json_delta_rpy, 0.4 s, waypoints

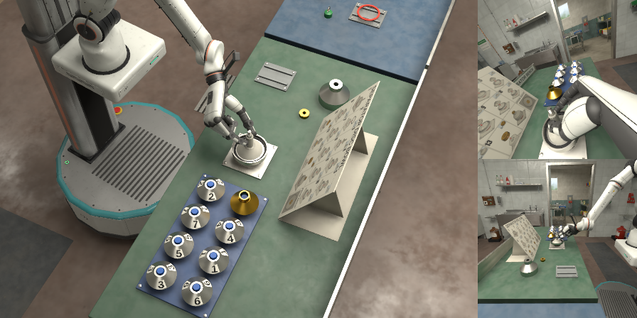R 687 -43 107, 80 2 -59, 2 -100 0, 9, tips 22 45 177, 22 88 179, 9 63 89, -15 60 80, -31 59 72. Base. Camera 1323 -981 1671, -32 45 -83, 83 55 -2

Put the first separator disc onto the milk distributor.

{"arm": {"position": {"x": -30.5, "y": -18.9, "z": 45.4}, "rotation": {"roll": 0.1, "pitch": 0.4, "yaw": -1.5}, "grip": 0.20, "thumb": {"thumb_x": -0.1, "thumb_y": -13.9, "thumb_z": -0.2}, "index": {"index_x": -0.9, "index_y": 14.0, "index_z": -0.6}, "middle": {"middle_x": 0.0, "middle_y": -1.0, "middle_z": 6.0}, "ring": {"ring_x": 0.0, "ring_y": -3.0, "ring_z": 9.0}, "little": {"little_x": 1.0, "little_y": -4.0, "little_z": 5.0}}}
